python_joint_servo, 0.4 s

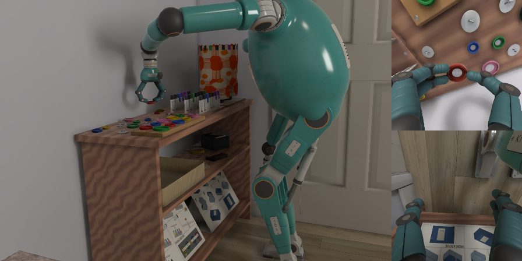R joints 12 6 -17 34 4 -23 -74, 107 -232 265, 0 1 -100, -3 100 1, 126, tips 0 -75 146, 12 74 147, -12 74 147. L joints 92 61 -77 94 -96 75 110, 535 206 790, 3 -1 -100, 57 82 1, 29, tips 0 25 130, 12 -20 131, -12 -22 131. Torso joints 418. Base. Camera -175 1651 995, 33 -92 -20, -94 -33 -3
right.servo_j([0.213, 0.097, -0.303, 0.597, 0.074, -0.403, -1.291])
right.gripper.move(0.126)
right.move_thumb(0.000, -0.075, 0.146)
right.move_index(0.012, 0.074, 0.147)
right.move_middle(-0.012, 0.074, 0.147)
left.servo_j([1.602, 1.067, -1.351, 1.649, -1.670, 1.317, 1.918])
left.gripper.move(0.029)
left.move_thumb(0.000, 0.025, 0.130)
left.move_index(0.012, -0.020, 0.131)
left.move_middle(-0.012, -0.022, 0.131)
torso.move(0.418)
base.move(0.000, 0.000, 0.000)

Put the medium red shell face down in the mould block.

left.servo_j([1.509, 1.303, -1.327, 1.733, -1.633, 1.273, 1.720])
left.gripper.move(0.015)
left.move_thumb(0.000, 0.018, 0.127)
left.move_index(0.012, -0.016, 0.129)
left.move_middle(-0.012, -0.016, 0.129)
